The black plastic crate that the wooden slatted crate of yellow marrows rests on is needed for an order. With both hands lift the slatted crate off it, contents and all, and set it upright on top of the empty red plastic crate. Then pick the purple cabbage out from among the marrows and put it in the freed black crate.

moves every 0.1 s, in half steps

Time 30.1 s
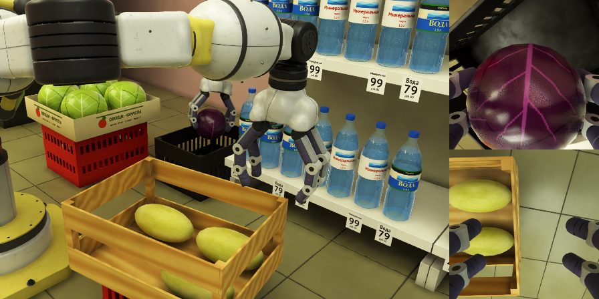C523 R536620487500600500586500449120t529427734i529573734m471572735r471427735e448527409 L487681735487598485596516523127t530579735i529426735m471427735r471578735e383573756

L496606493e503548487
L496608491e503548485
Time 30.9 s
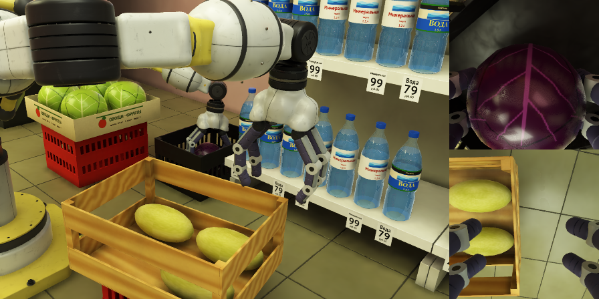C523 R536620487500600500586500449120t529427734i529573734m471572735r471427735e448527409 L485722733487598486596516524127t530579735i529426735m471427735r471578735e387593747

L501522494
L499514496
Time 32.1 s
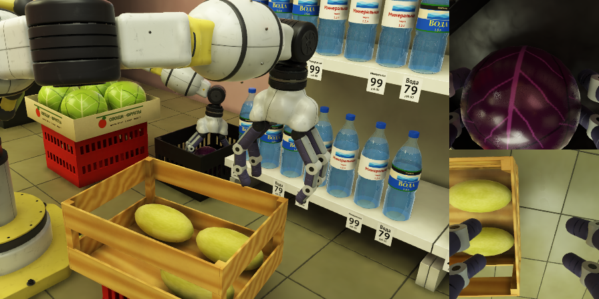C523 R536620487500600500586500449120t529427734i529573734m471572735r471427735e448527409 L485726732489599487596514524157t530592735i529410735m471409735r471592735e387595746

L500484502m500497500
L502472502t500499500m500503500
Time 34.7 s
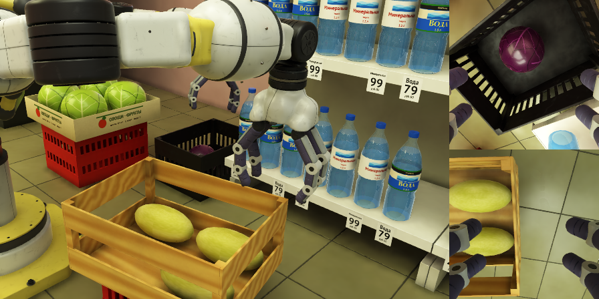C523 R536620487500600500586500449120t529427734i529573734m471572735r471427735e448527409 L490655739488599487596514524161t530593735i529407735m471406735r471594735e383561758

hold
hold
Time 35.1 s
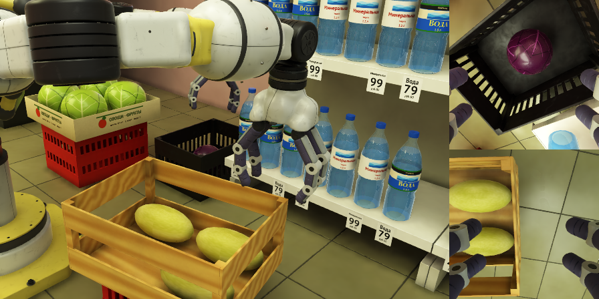C523 R536620487500600500586500449120t529427734i529573734m471572735r471427735e448527409 L490655739488599487596514524161t530593735i529407735m471406735r471594735e383561758

hold
hold
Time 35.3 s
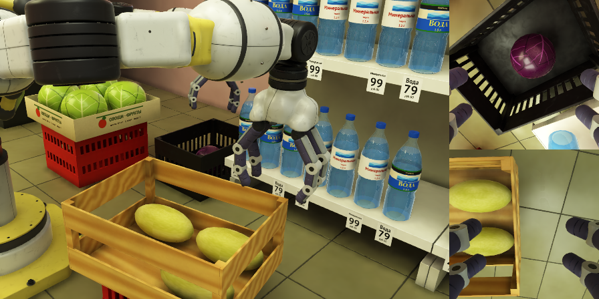C523 R536620487500600500586500449120t529427734i529573734m471572735r471427735e448527409 L490655739488599487596514524161t530593735i529407735m471406735r471594735e383561758

hold
hold
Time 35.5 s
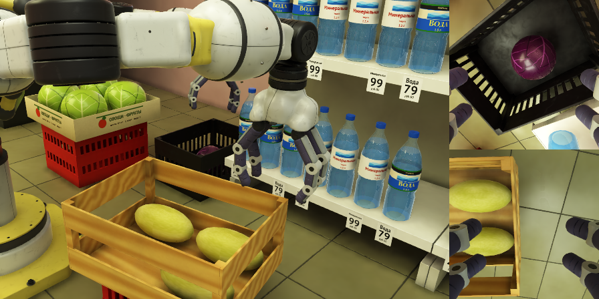C523 R536620487500600500586500449120t529427734i529573734m471572735r471427735e448527409 L490655739488599487596514524161t530593735i529407735m471406735r471594735e383561758

hold
hold
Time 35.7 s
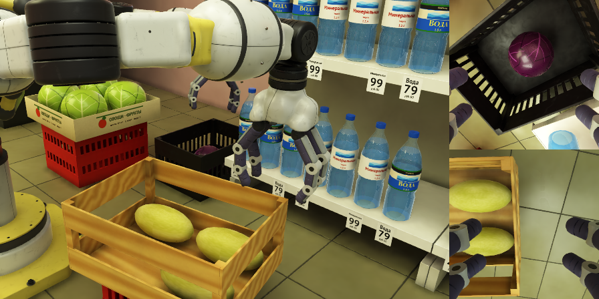C523 R536620487500600500586500449120t529427734i529573734m471572735r471427735e448527409 L490655739488599487596514524161t530593735i529407735m471406735r471594735e383561758

hold
hold
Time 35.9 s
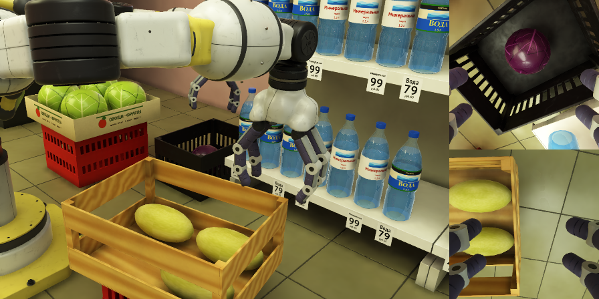C523 R536620487500600500586500449120t529427734i529573734m471572735r471427735e448527409 L490655739488599487596514524161t530593735i529407735m471406735r471594735e383561758

hold
hold
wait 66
done
